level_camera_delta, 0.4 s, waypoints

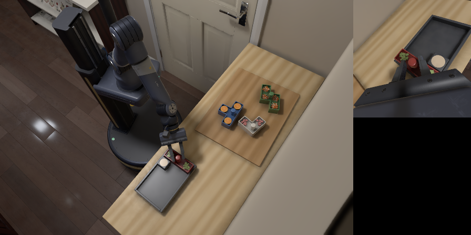R -96 1102 398, 16 67 -72, -98 0 -21, 33. Base. Camera 1175, -8 88 47, 100 9 0

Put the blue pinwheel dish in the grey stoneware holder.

R499495500500500500507 B500500500
